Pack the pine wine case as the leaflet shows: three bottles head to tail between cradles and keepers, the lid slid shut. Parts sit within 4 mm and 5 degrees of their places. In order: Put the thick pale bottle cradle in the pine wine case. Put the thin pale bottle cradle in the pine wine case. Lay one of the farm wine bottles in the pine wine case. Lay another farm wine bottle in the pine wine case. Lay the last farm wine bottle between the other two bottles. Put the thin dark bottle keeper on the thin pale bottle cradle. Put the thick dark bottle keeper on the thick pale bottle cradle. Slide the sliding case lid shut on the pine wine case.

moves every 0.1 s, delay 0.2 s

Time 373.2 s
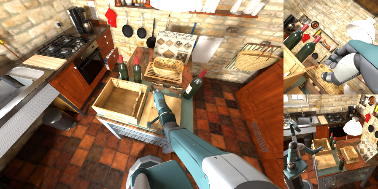C555 R520618332491573568490432572021t515529624i521565626m504565625e539531221 E575555

R518507522494505501500t500502500i500497499m500499500
R525508530492506501500t500508498i500494498m500496499
R530510535490507501500t500499500i500501500m500499500
R533511538489508502500t500506498i500496499m500497499
R536511540488508502500t500497501i500503501m500499500
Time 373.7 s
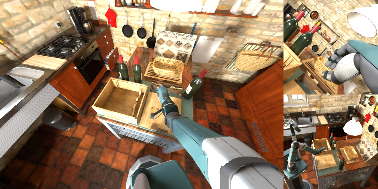C555 R531623345495581558498442581010t516535623i521558624m504562625e541533230 E575555

R537511541488508502500t500502500i500499500
R536511540489507502500t501508498i500495498m500497499
R536511540489507502500t500497501i500502501m500501501
R536511540489507503500t500502500i500499500m500499500
R536512540489507503500t499493502i500505502m500502501
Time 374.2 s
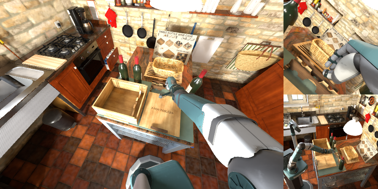C555 R549630367498592538512462592003t516539622i521556623m504559624e545542248 E575555

R534515538490506503500
R532520534490505502500
R526526527490504502500
R519531521491503502500
R513534514493502502500
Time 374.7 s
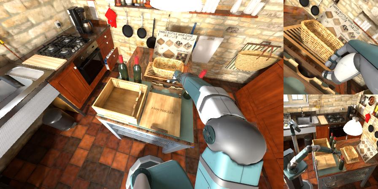C555 R565640386496598518523484596013t515533624i521561625m504561625e552560267 E575555

R508534508494501501500
R504527503496501501500
R501519501498501501500
R500510500499500500500
hold
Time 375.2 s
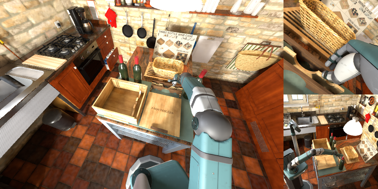C555 R569656390494600507526495596013t515533624i521561625m504561625e555574276 E575555

hold
hold
hold
R502506498
R503513497500501500500
R502514498
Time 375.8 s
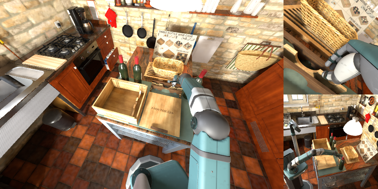C555 R569658390494600507526495597013t515533624i521561625m504561625e555575276 E575555

R501511499
R500506500
hold
hold
R500502500t500504500i500495500m500495500
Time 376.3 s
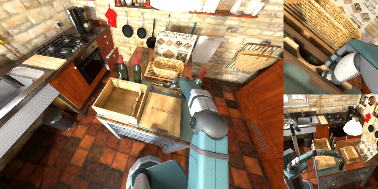C555 R570663389494600507526495596013t515533624i521561625m504561625e555577277 E575555

R500504500
R500507500i500495500m500496500
R500508500500500500500t500504501i500494500
R499508499t500499500i500494500m500502501
Rt500502499i500498499m500501500
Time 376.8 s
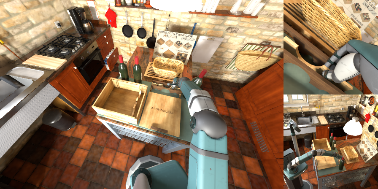C555 R570664390494600508526494596006t515535625i521556626m504556625e556578278 E575555

R499506499t501504498
R499505499
hold
Rt500503499i500498499
hold
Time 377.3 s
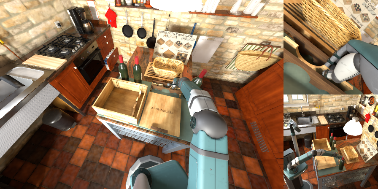C555 R570664390494600508526494596006t515535624i521556626m504556624e555577277 E575555

hold
Rt501507498i500495498m500499500
Rt501514496i499491497m500497500
Rt502519493i499488495m500495498
Ri499488495
Ri499487495m500495498
hold
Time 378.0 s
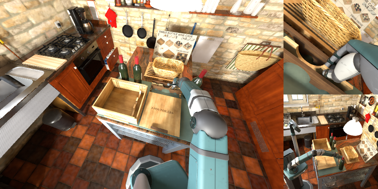C555 R570664390494600508526494596003t515537624i521555625m504555624e555577277 E575555

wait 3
R499504499
R499498499
R499491500
R499481500
R499472499
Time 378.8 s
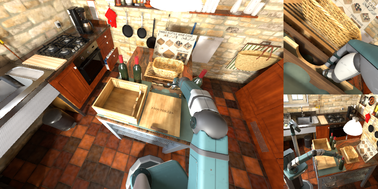C555 R570662389494600507526494596003t515537624i521555625m504555624e555576276 E575555

R500463499
R499457498
R496454492
R492454484501500501500
R487460473
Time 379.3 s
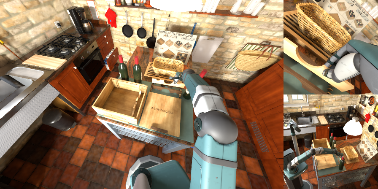C555 R569642388494600507526494596003t515537624i521554625m504555624e554567271 E575555

R483466466501500501500
R482469462501500501500
R481470460501500501500
R481471460501499501500
R480472461500499501500
